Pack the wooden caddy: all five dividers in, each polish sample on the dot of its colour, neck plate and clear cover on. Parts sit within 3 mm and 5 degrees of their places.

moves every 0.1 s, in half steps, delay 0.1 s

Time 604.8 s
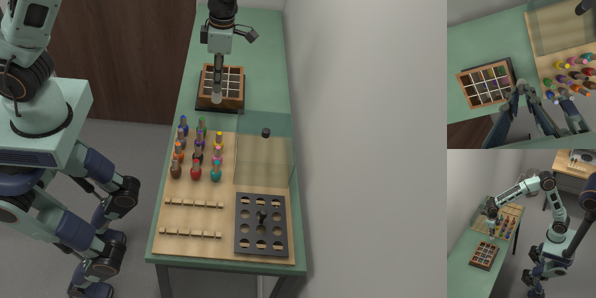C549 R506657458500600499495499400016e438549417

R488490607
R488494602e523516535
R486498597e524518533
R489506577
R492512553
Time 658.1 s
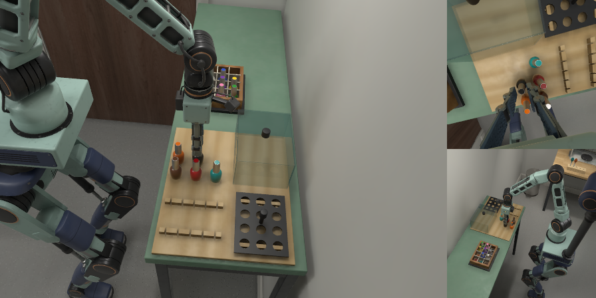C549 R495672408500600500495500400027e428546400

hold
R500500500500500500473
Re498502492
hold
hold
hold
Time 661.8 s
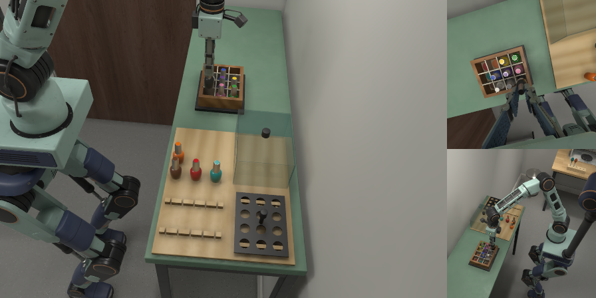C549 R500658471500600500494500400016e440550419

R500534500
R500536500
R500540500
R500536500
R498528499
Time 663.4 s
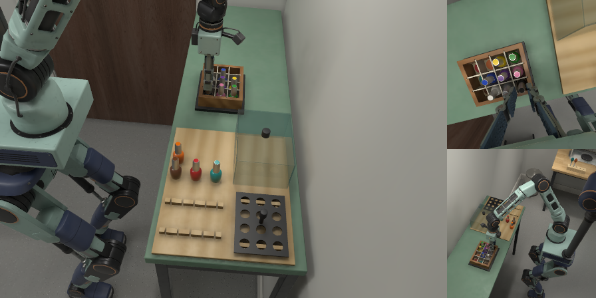C549 R500667471500600500494500400027e445553419

R483450443500498500500
R472476414
R467494399
R469500400
R469504395
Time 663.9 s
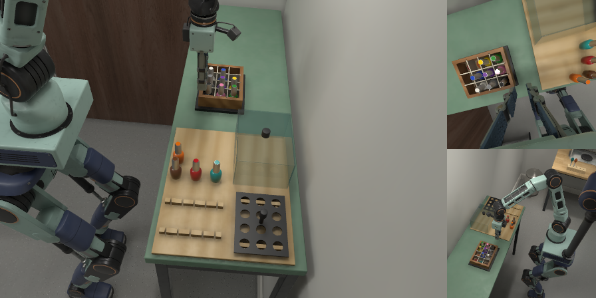C549 R495657453501600500495500400027e429544413

R470506398
R468508397
R469508400
R472512402
R473516409
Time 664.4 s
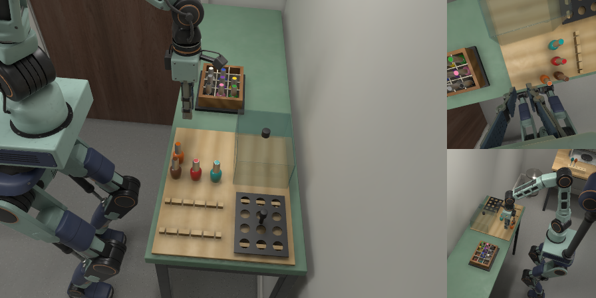C549 R486659425500600501495501400027e414540412

R476518427
R483520450
R492518474
R498512492
R500506500
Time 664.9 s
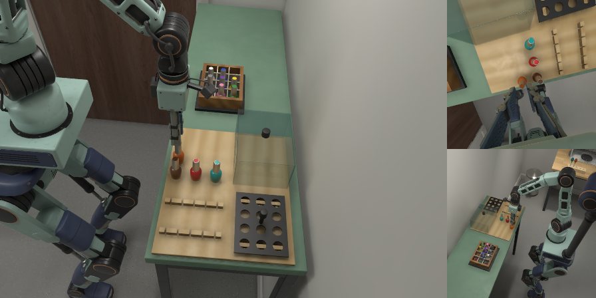C549 R481664409500600501495501400027e412540410

hold
hold
hold
R500512500
R500524500498498499500e514506480
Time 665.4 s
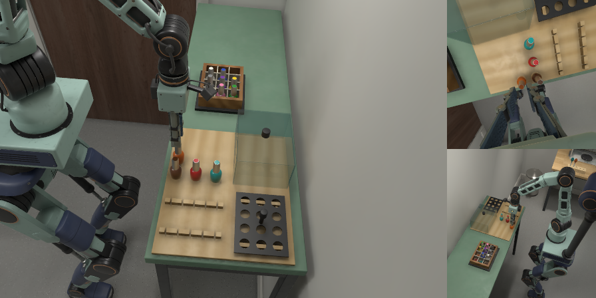C549 R481665408500600500495500400027e413540409

R500532500e519506476
R500530500500500500500e520508482
R502522501
R500514500
hold
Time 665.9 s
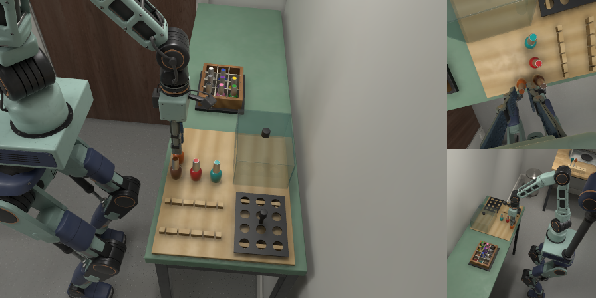C549 R482672408500600500496500400027e417542405

hold
hold
R500500500500500500473
hold
hold
hold
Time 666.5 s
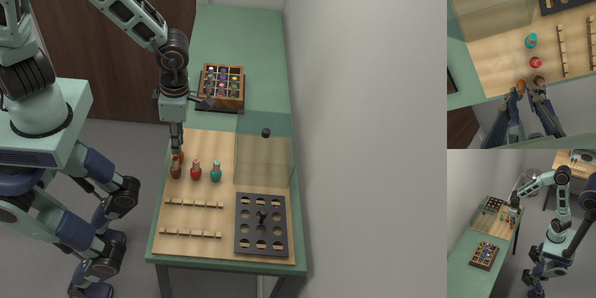C549 R481672408500600500496500400019e418542405

hold
hold
hold
hold
R500482500
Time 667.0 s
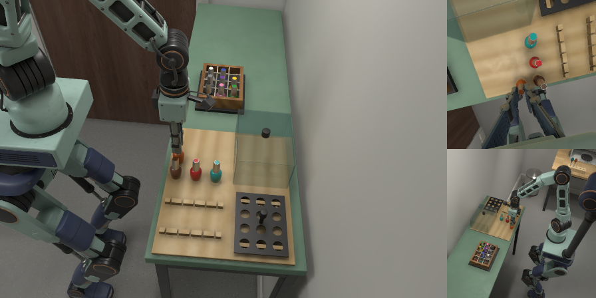C549 R481672408500600500496500400016e418542405

R502462504
R512446523
R523442547
R533446569
R540454582
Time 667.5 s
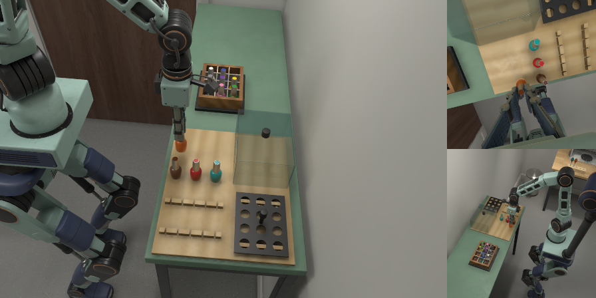C549 R484662413500600500496500400016e413540410

R544466587
R546472590
R545476592
R545480592
R545484592
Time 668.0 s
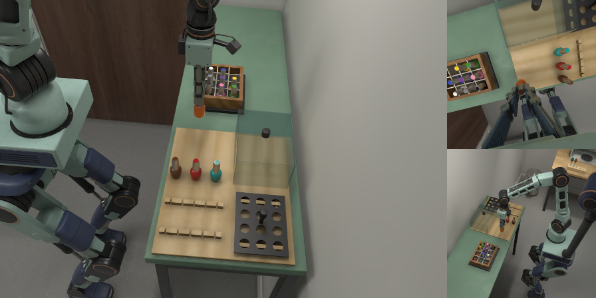C549 R495652437500600499495499400016e422542411

R545488592503502499500
R547490593e568530515
R547492593e569534520
R547494593e567538533
R546496595e563542542
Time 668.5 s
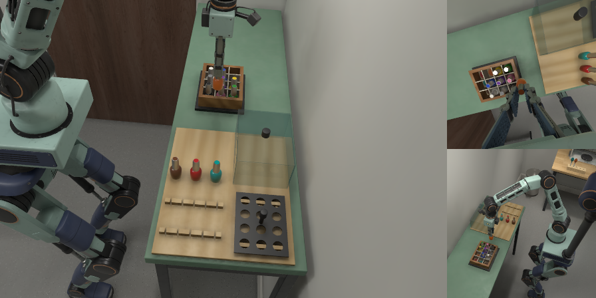C549 R508648463499600500495500400016e441550415

R545500592
R542502586
R531508565
R522512546
R513514522
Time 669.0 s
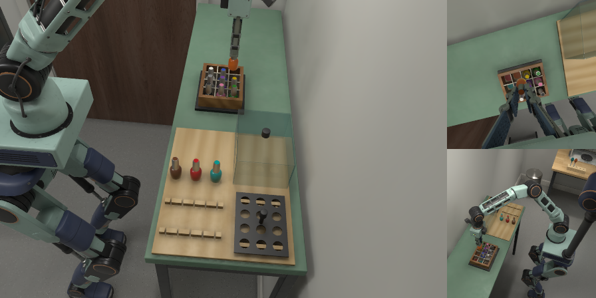C549 R519649486499600500495499400016e456562428

R504510505
R500506500
hold
hold
hold
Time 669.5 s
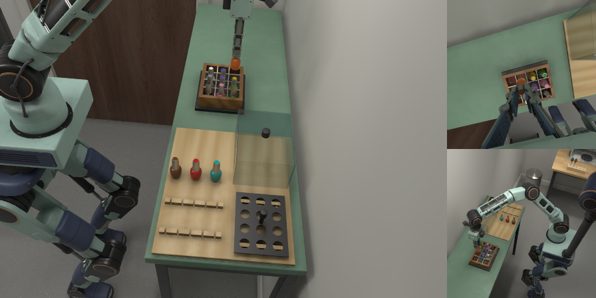C549 R521651489500600500495500400016e458564430

R501512498
R501528498
R503542499
R502544501
R500540500
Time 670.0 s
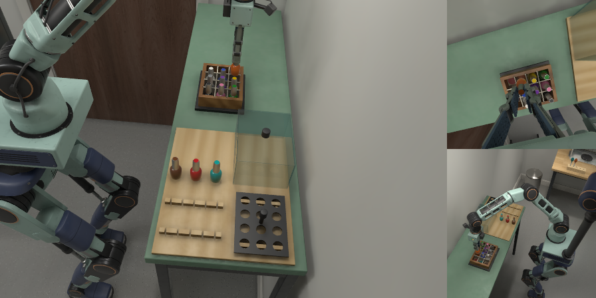C549 R521658489500600500495500400016e459566430

R498534499
R500534500
R500540500e514516499
R500538500e514516499
R500528500e509510501
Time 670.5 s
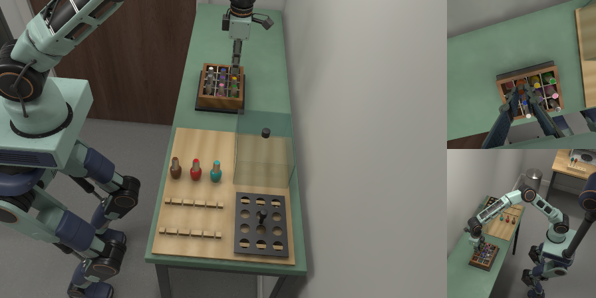C549 R521668489500600500495500400016e462569430

R500516500e506504501
R500510500500500500511e504502500
Re502502501
hold
hold
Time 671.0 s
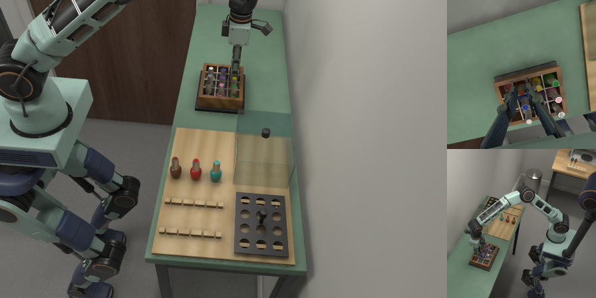C549 R521672489500600500495500400027e463570431

hold
hold
R500482500
R498462499
R497444489
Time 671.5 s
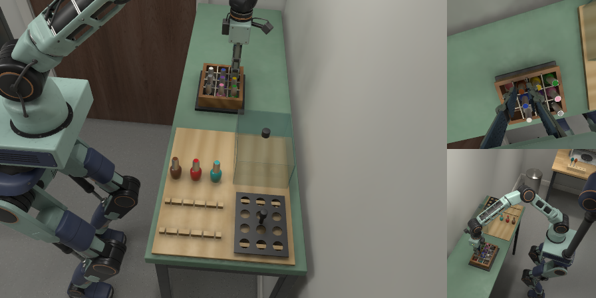C549 R521669489500600500495500400027e463570430

R495438476
R493456442
R487484413
R486500399e469468439
R484500397e468472441
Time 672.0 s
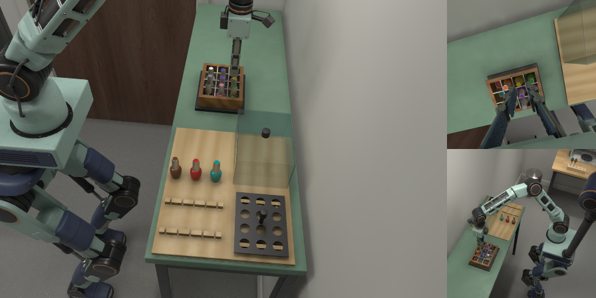C549 R519659474500600500495500400027e456561423

R485500400e465474449
R485500400e464476455
R484500397e462478459
R486498399e463480461
R486498399e465484465
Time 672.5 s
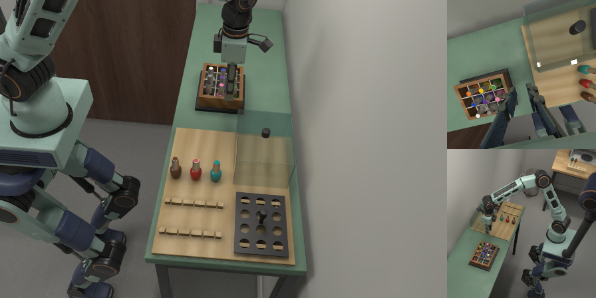C549 R515659446500600501495501400027e445554408

R486500399e467486466
R485500400497500501500e467488469
R484500397
R485500396
R486502399
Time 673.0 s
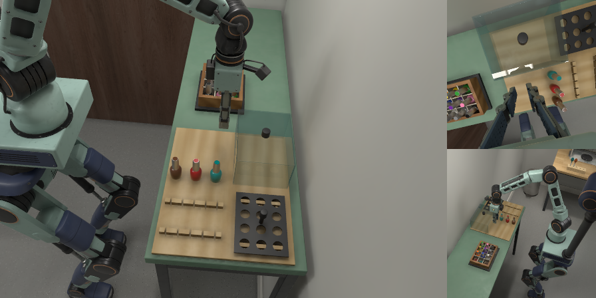C549 R511659419500600500495500400027e436550399

R486504403
R484510409
R488518430500498500500
R494524455
R499520478
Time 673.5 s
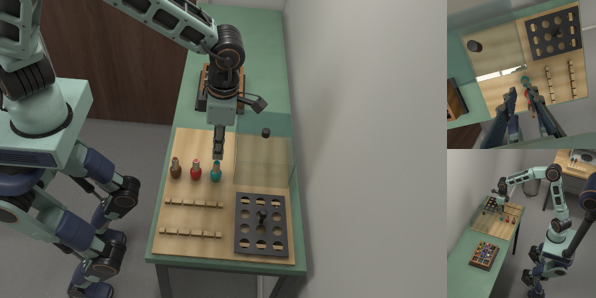C549 R508662396500600501496501400027e431549392

R499512495
hold
hold
hold
R500514500
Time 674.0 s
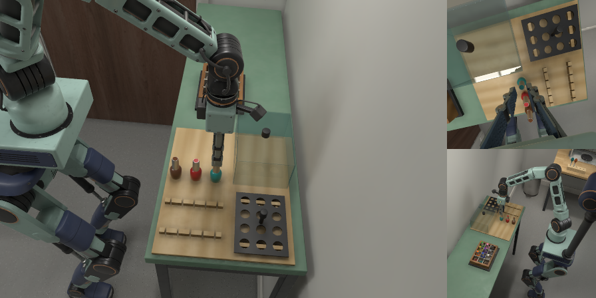C549 R507664394500600500496500400027e431550391

R497526501
R496532500e512510488
R498530499e512510488
R500522500e511508493
R500514500e507504497
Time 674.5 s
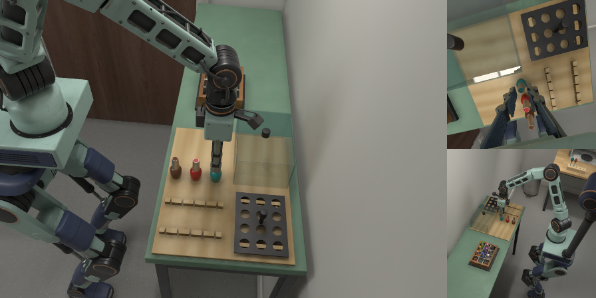C549 R507671394500600500496500400027e434552389

R500506500498500499500e503502499
hold
hold
R500500500500500500473
hold
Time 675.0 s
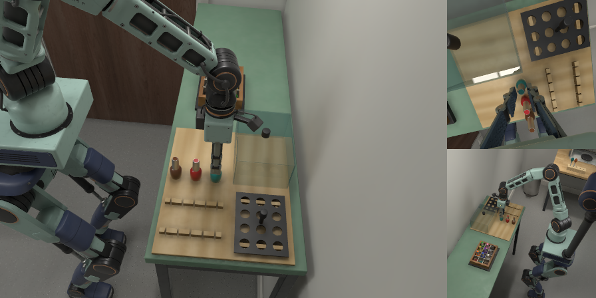C549 R507672394500600500496500400027e435553388

hold
hold
hold
hold
hold
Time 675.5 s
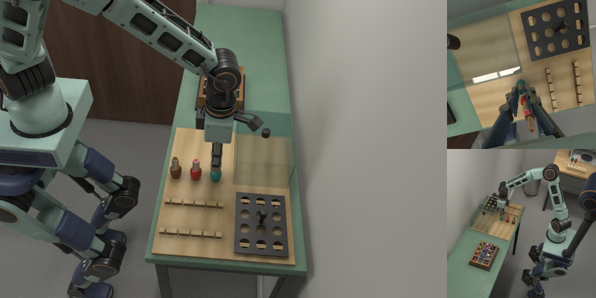C549 R507672394500600500496500400016e435553388

hold
R500480500
R499460506
R501446529
R504442556
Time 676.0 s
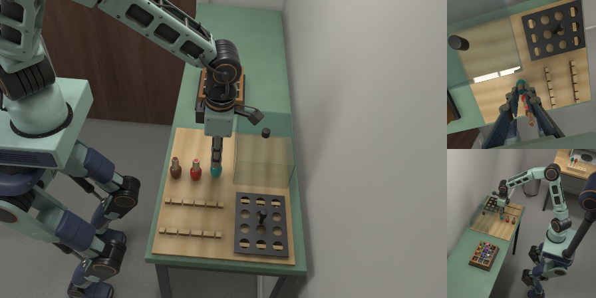C549 R507667395500600500495500400016e433551390

R506444580
R505452596
R505464601
R506470604
R506476604502502501500e516502524
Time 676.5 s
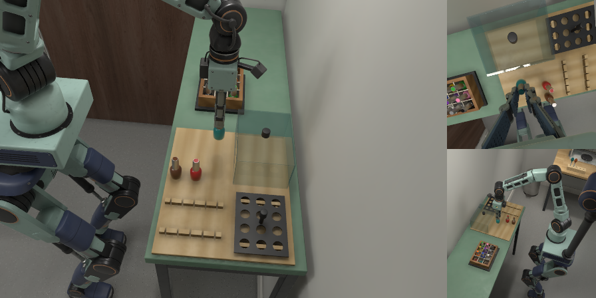C549 R508654419500600499496499400016e430547400

R505480608e522506522
R506484606
R506488606
R505490608
R505494608
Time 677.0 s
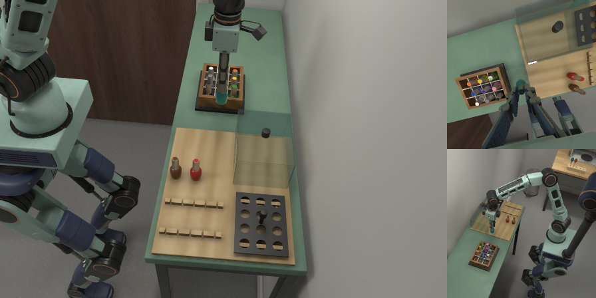C549 R510649448500600499495499400016e436548408

R505496608
R506498606
R506500606e543528542
R505500608e543532544
R505500605
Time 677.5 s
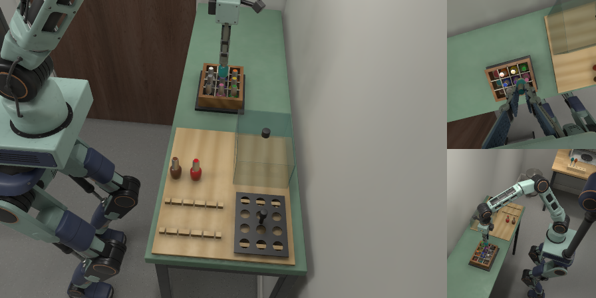C549 R511648478500600499495499400016e447555420

R505502601
R504508579
R503514553
R501512526
R501510510
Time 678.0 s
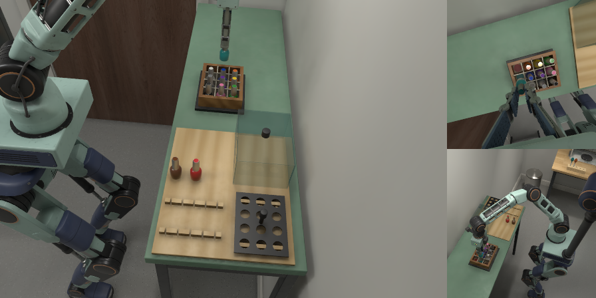C549 R512650499500600499495499400016e456563434

R500506500
hold
hold
hold
R499514497
R499528497
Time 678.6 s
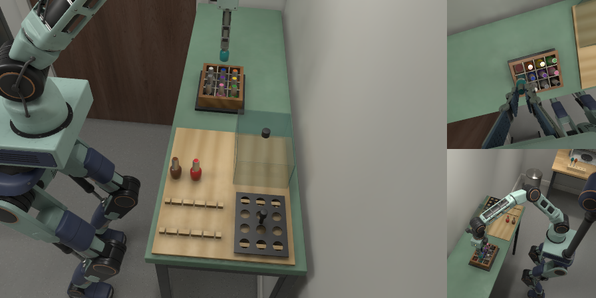C549 R512651499500600500495500400016e456563434

R501540498
R500544500
R500540500
R500534500
R500536500
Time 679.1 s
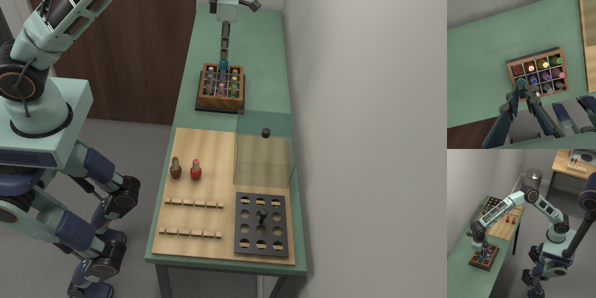C549 R512661499500600499495499400016e458566435

R500540500
R500536500e514514497
R500528500
R500516500
R500508500500500500511
